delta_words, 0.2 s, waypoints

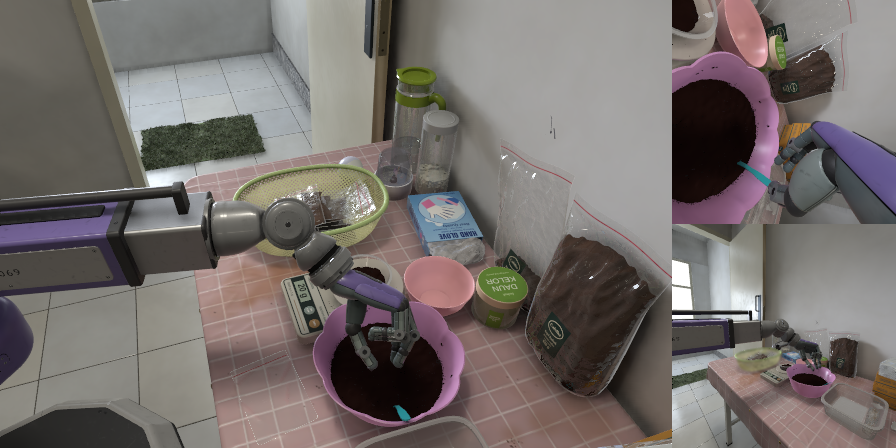R 65 590 394, 10 75 -65, 99 0 16, 20, tips 15 30 122, 24 65 123, 6 65 123, -9 31 78, -18 32 70. Camera 727, 0 66 75, 100 0 0

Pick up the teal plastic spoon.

R right 13 down 9 near 24 tipnear 1 cw 1 close 1t500500500i500499500m501501500r500500499l500500500
